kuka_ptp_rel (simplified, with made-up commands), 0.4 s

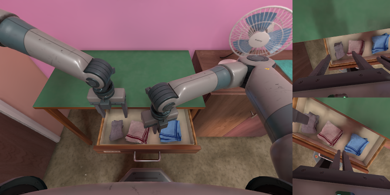R joints 73 22 -96 136 70 -93 97, 355 -48 133, 0 0 -100, 30 -95 0, 9. L joints 105 32 -124 135 80 -63 102, 415 144 170, 0 0 -100, 0 -100 0, 90. Torso joints 689. Base. Head 0 54. Camera 128 0 708, 58 0 -82, 0 -100 0

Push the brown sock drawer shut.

R: PTP_REL {A1 -0.95, A2 -11.21, A3 -7.70, A4 4.90, A5 -4.46, A6 -0.45, A7 -12.47}
R: GRIP(0.2)
L: PTP_REL {A1 6.25, A2 8.01, A3 -1.16, A4 -0.75, A5 6.66, A6 -1.22, A7 -11.53}
L: GRIP(127.6)
